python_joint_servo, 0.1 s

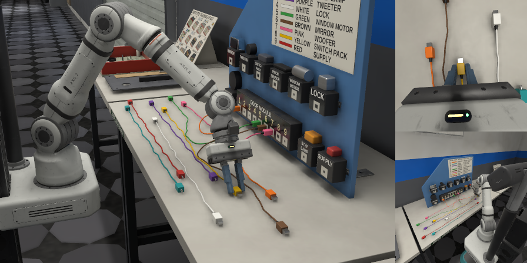R joints 36 28 103 -43 37 86, 487 -423 16, 1 -51 -86, -100 -1 -1, 20. Torso joints 365. Base. Camera 36 -1516 604, 29 90 -34, 95 -31 -1
arm.servo_j([0.627, 0.486, 1.800, -0.747, 0.649, 1.495])
arm.gripper.move(0.020)
torso.move(0.365)
base.move(0.000, 0.000, 0.000)

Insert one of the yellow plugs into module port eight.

arm.gripper.move(0.000)
